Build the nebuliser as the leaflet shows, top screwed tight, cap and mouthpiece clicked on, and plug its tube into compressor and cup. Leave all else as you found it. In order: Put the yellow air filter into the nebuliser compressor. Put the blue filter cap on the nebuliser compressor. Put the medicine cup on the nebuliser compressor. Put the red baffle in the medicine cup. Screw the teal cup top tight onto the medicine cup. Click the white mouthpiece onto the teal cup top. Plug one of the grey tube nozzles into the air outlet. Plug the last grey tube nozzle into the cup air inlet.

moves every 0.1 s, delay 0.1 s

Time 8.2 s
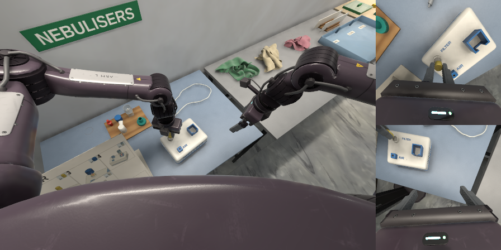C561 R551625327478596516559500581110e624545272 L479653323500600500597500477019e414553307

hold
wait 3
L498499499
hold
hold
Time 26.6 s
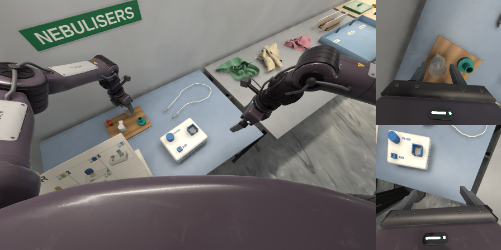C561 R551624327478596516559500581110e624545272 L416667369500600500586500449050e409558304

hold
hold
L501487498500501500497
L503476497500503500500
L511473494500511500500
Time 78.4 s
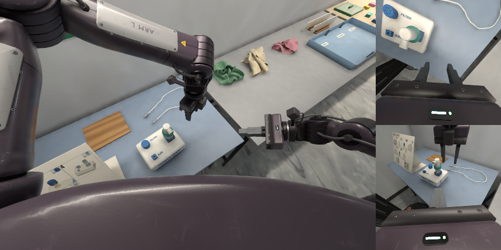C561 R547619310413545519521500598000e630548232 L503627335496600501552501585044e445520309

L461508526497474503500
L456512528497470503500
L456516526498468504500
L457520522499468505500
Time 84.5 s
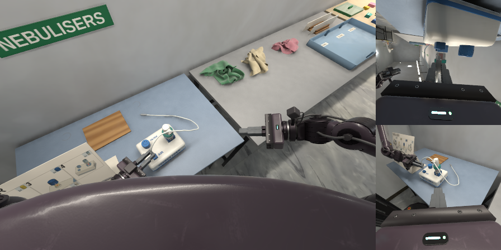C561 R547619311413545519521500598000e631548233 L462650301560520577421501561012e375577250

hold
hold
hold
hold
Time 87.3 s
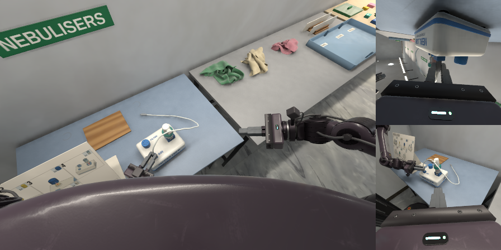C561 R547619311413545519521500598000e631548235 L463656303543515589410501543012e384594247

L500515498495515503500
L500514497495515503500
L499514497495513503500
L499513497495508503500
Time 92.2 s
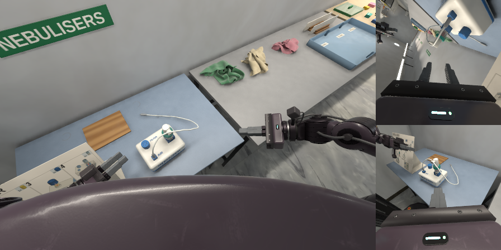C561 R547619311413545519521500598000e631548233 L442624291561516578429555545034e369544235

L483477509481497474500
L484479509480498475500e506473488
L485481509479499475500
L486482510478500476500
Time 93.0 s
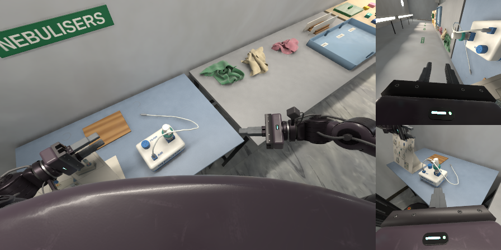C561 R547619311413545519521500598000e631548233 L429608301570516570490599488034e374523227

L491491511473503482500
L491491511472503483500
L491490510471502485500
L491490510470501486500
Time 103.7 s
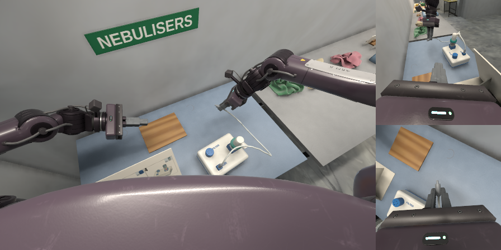C561 R540638352456589508548516587012e612554291 L466616319589542521516514402000e369550241

R543468476491516509500 L556524502501509507500e522563540
R543472472491515509500 L557524501501510507500
R543477469491515509500 L557525500500511508500
R541481466491515509500 L557524500499513509500
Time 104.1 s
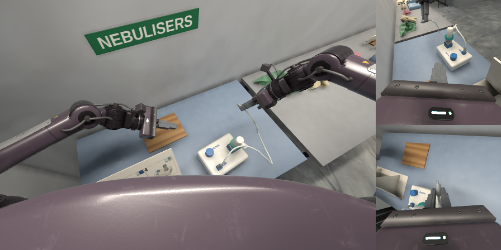C561 R559625341446584509564533570012e626550270 L491628320586550509500517401000e377578257

R540485462491514509500 L556524500498514509500
R539490459491513509500 L556524499498514509500
R538493455491513509500 L555524499498515509500
R536496453491513509500 L554524499497516509500
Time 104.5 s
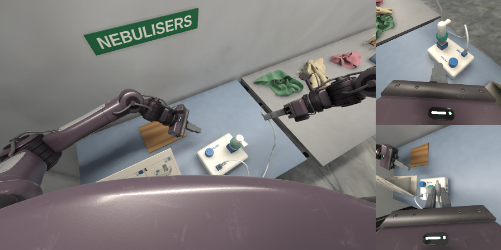C561 R577619324437577511571550549012e631549245 L516639320578562489477512403000e398592280

R535498452491512509500 L553523499497515509500
R531501454491510509500e495499464 L548521499497514508500
R524505457492508508500e493500473 L540518500497512507500
R510513466493504506500e496499487 L529513500498508505500
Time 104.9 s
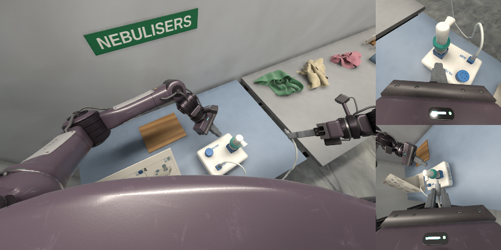C561 R592620304429570513570565529012e628548224 L538649321565570469454503411000e428591299

R495522475494500504500 L518508500499505503500
R479531484496496502500 L507504500
R467537492499494500500 L500499500501501500500
R460542496500492499500
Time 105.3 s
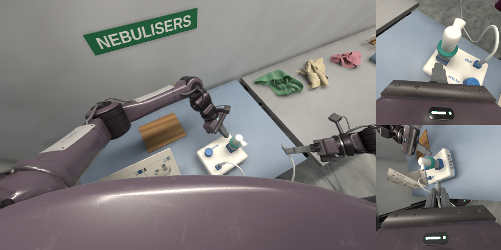C561 R588631295425566507566571525012e627547221 L544652321560572464448500414000e444587303

R458544498500491499500 L499499499500500500500
R459544499500491500500
R460542500500492500500
R466533505501494500500
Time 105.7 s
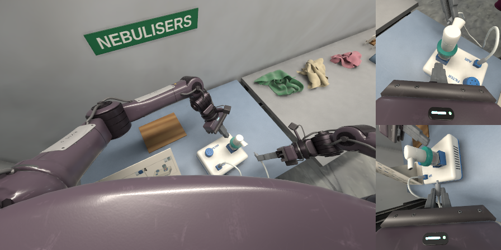C561 R570650294425566496561572533012e630549237 L545652321559572464448500415000e445587303

R472522510501496500500
R480513513
R487506513500499499500
R494501508
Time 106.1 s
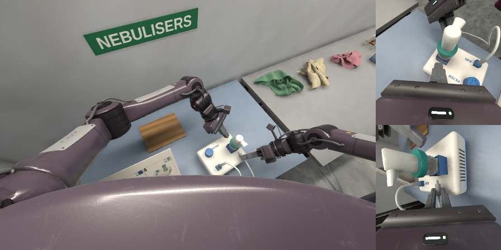C561 R559660299425566493559572537012e629554254 L545652321560572464448500415000e445587303

hold
hold
L499499498
hold
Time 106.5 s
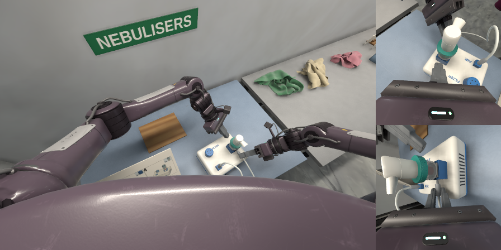C561 R558660300426566492560571537012e629555256 L545652321560572464448500415000e445587303

hold
hold
hold
hold
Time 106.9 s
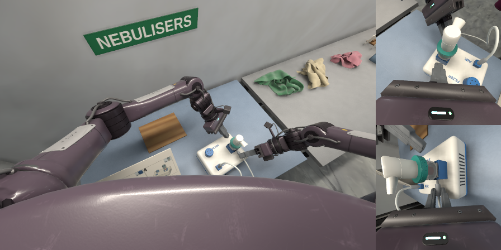C561 R559660300426566492560571537012e629555256 L545652321560572464448500415000e445587303

R498499499 L498499498
hold
L498499499
hold
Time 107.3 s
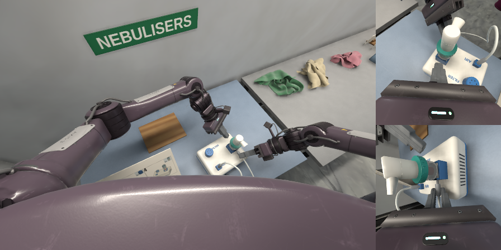C561 R558660300426566492560571537012e629555256 L545652321560572464448500415000e444587303

hold
hold
hold
R497500500501501501500 L502508495
R495500500501502501500 L504517492
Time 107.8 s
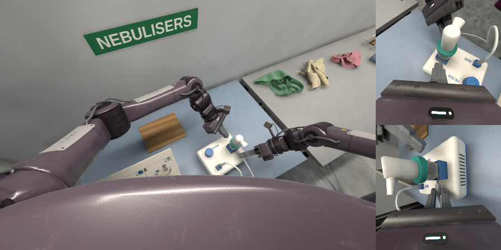C561 R558660300425566493560571537012e629555256 L545653321560572464448500415000e444587303

L505521491
L505520492
L502517494
R499499500 L500512497
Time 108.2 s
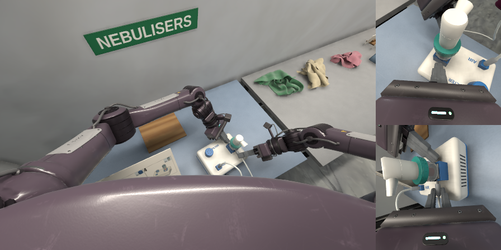C561 R557660300425566494560571537012e629555256 L547662317560572464448500415000e448590301

R497499503 L501508495
R495500507 L503508493
R496500508 L504508490
R495498511 L505508489
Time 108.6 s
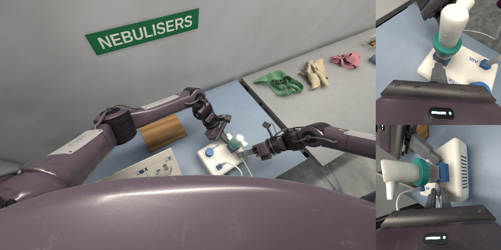C561 R557660302425566493560572536012e629555258 L548662318560572465448501414000e449591301

R494498512 L505508488
hold
hold
R497499507 L503508491
R500499503 L502508494
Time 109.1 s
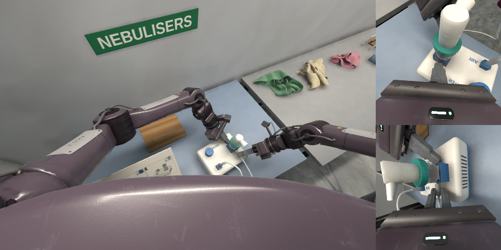C561 R557660302425566491559572536012e628556260 L548662318560572465449501414000e448591301

R500499502 L501508495
R500498502
hold
R501497503
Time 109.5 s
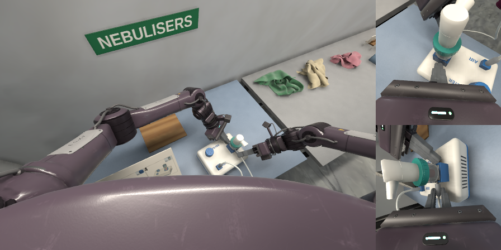C561 R557660302425566493560572536012e629555258 L548662318560571464448501414000e449591301

R501498503
R501500503
R499501501
R498502500
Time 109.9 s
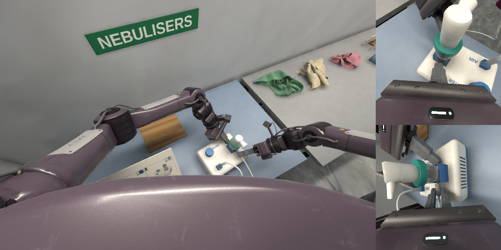C561 R558660302425566494560572536012e629555258 L548662318560571464448501414000e449591301

hold
R497501499
R496501498
R496500498
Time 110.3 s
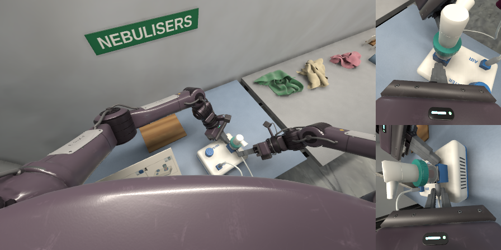C561 R557660302425565495559572537012e629555258 L548662318560571464448501414000e449591301

R497499499
R497498499
R498497499
R499497500
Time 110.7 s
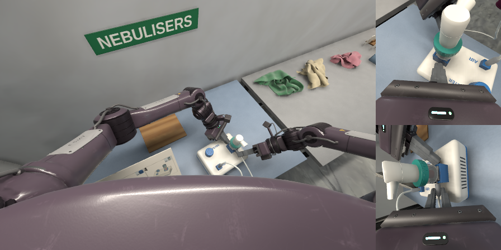C561 R557660302425566495560571536012e629555257 L548662318560571464448500415000e449591301

R500498500
R500499501
R499500500
R498501500
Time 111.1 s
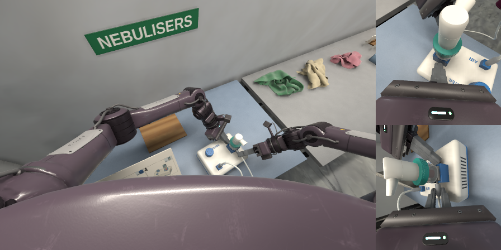C561 R557659302425566494560572536012e629555257 L548662318560571464448501415000e449591301

R497501502 L502508493
R496500505 L503508491
R495499506 L504508490
R494499508 L505508489
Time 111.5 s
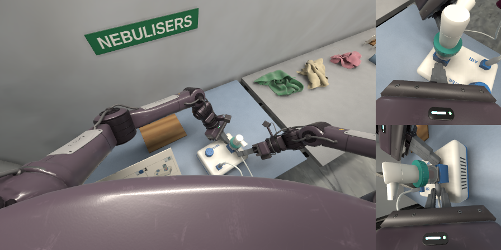C561 R557660302425566494560572536012e629556258 L548662318560571464448501414000e449591301

hold
hold
R494499508499501505500 L506508487
R493499510496501510500
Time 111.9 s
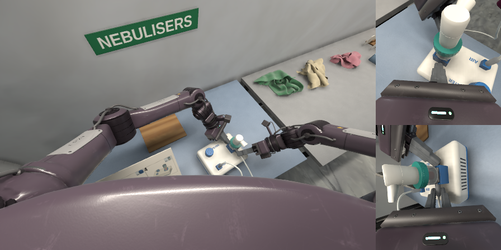C561 R557660303425566493560572536012e629556259 L548662318560572465449501414000e448591301

R492499511495501512500 L507508486
R492499511495501512500 L507508485
R492499511495501512500
R492499513496502512500 L508508484
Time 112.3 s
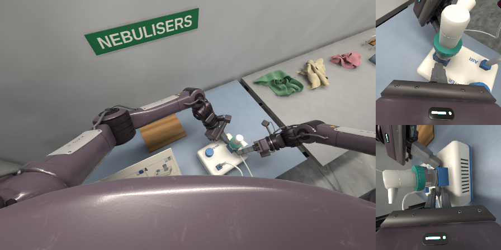C561 R556660304416552486547584528012e627559265 L548662318560572465449501414000e448591300

R492499513499502507500
hold
R492499513506502495500
R492499513510502489500
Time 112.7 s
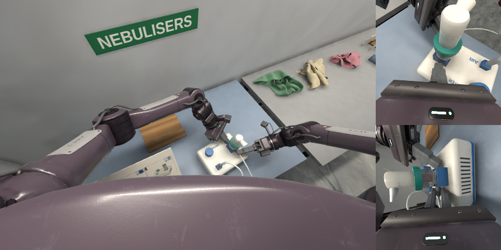C561 R556660304411542482538590523012e624562269 L548662318560572466449501414000e448591301

R492499513512503486500
R492499513512503486500
R492499513512502487500
R492499513511502489500
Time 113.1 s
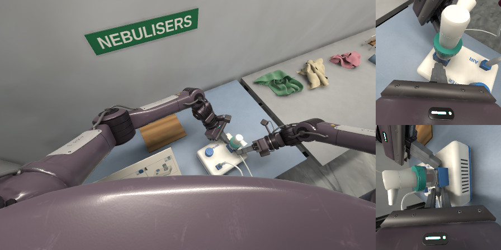C561 R556660304421560488554578532012e627558264 L548662318560572466449501414000e448591301

R492499513505502499500
R492498513499502509500
R492498513496502514500e493506518
R492498513496503515500
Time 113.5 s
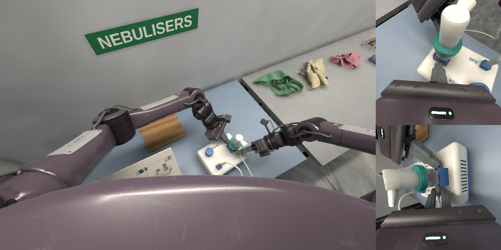C561 R556660304423563489556575534012e628557263 L548662318560572466449501414000e448591301

R492498513496503514500
R492498513496503512500
R492499513501503504500
R492499513507503494500
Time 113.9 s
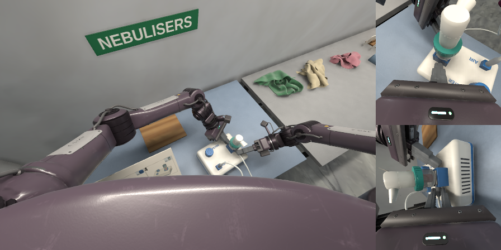C561 R556660304412545483540588524012e625561269 L548663318560572466449501414000e448591301

R492499513511503489500
R492499513511502488500
R492499513511502488500
R492499513510502490500
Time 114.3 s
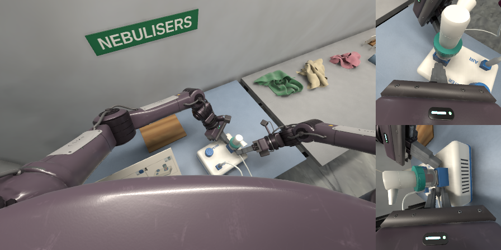C561 R556660304419557487551580531012e626558265 L548663318560572466449501414000e448591301

R492499513508502494500
R493499512 L508508485
R495499508 L506508488
R497500503 L504508491
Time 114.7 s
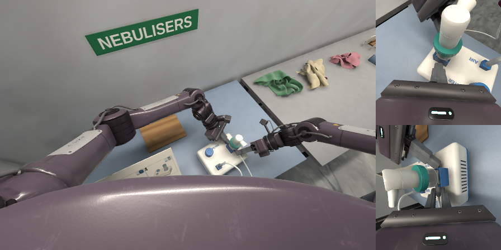C561 R556660304425566490559572535012e628556262 L548663318560572465449501414000e448591301

R499501499 L502508494
R501501496 L500508496
R501501496 L500508497
R501501496
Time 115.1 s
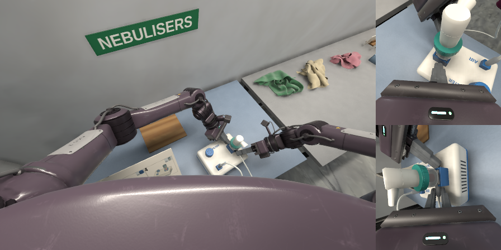C561 R556661303425566494559571537012e629556259 L548663318560571464448501414000e449591301

hold
hold
R501501496499500500522
hold
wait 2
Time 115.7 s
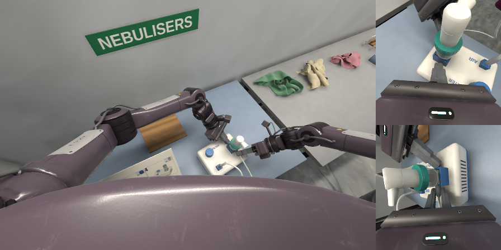C561 R556661303424565495559572537012e629556259 L548663317560571463448500415000e450591300

hold
hold
R511503499 L499502499
R521496496 L497492502
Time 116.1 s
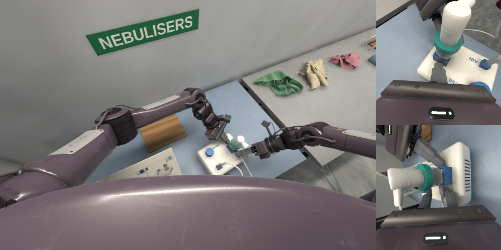C561 R556659303424564494558573537033e629556259 L549663318561571464448501415000e450591301

R532486490 L491476506500500501540
R535474482 L485459509
R534471475 L478455511
R530474471e501492459 L476458511e481481511
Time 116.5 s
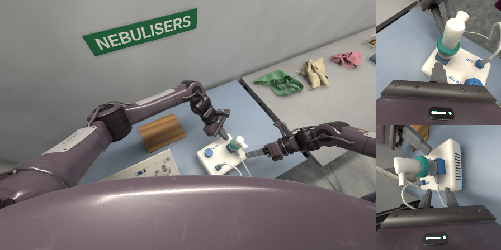C561 R567653298424565494559572537034e629552247 L544653320560572464448500415000e443588302

R525479475 L481467509e484479511
R518486482 L488477506e490482508
R511492489 L493487504
R505497495 L497494501
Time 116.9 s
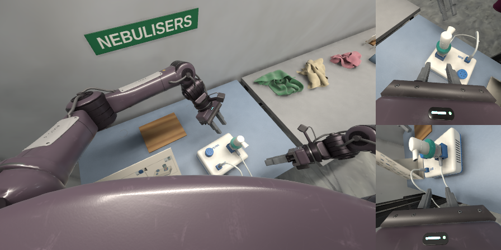C561 R579644289425566495560571537034e630549232 L537638325560572464448500414040e436580307

hold
hold
L498500499
hold
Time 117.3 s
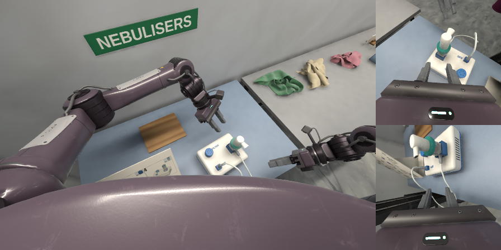C561 R580643287425565494559572537034e630548231 L536637325560572464448500415040e435579307

hold
hold
hold
hold
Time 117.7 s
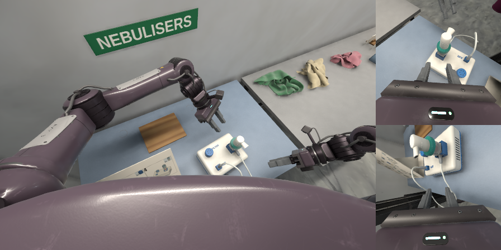C561 R580643287425565494559572537034e630548231 L536637325560572464448500415040e435579307

hold
hold
hold
hold
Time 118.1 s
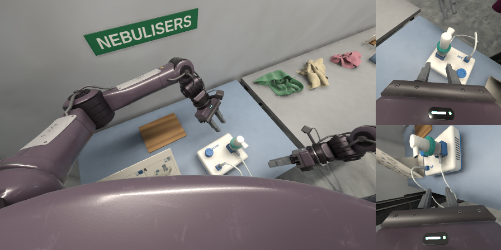C561 R580643287425565494559572537034e630548231 L536637325560572464448500415040e435579307

done
